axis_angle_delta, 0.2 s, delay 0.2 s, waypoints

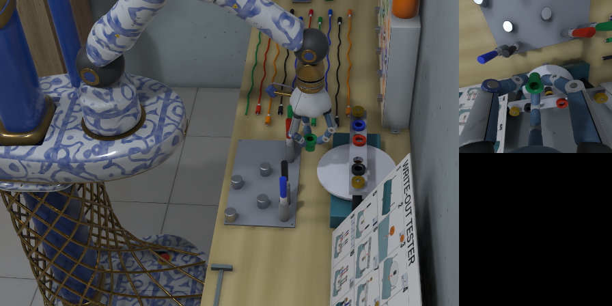R 541 -85 177, -1 0 -100, 72 70 0, 25, tips 0 -22 146, 16 9 146, -19 11 146. Base. Camera 544 -1331 1302, -11 72 -68, 99 8 -7

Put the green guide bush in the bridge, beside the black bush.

position: 8.1 -1.3 1.0; rotation: 0.00 -0.03 -1.00 12.9; gripper: 1.1; thumb: 0.0 1.2 -0.5; index: -1.5 -0.8 -0.8; middle: 1.6 -0.8 -0.8
base: 0.0 0.0 0.0
